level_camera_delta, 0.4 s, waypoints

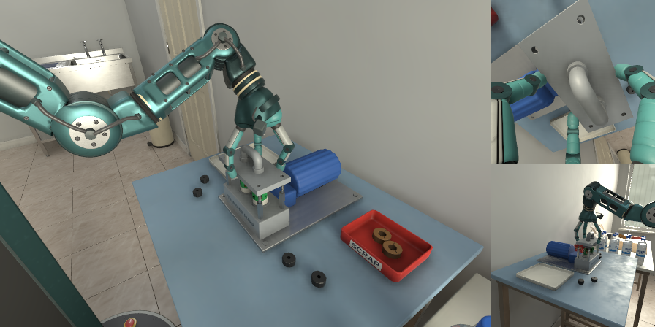R 12 290 475, 0 100 0, -87 0 49, 91, tips 0 -47 152, 58 34 152, -40 23 152. Base. Camera 435, -3 52 85, 100 6 0

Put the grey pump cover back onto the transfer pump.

R500510501500500500485t501507499i472483499m521495496 B500500500
